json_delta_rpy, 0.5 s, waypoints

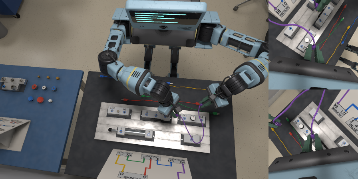R 594 99 186, 24 42 -87, 87 -50 0, 12. L 526 235 184, 20 -46 -87, -92 -39 -1, 12. Base. Camera 856 5 1154, -36 -13 -92, -13 99 -9

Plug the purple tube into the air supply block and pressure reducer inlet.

{"right": {"position": {"x": 75.9, "y": 85.8, "z": -52.3}, "rotation": {"roll": 18.2, "pitch": -10.5, "yaw": -11.0}, "grip": 0.00}, "left": {"position": {"x": 37.8, "y": 29.9, "z": -47.3}, "rotation": {"roll": -19.5, "pitch": -7.7, "yaw": 8.5}, "grip": 0.00}}
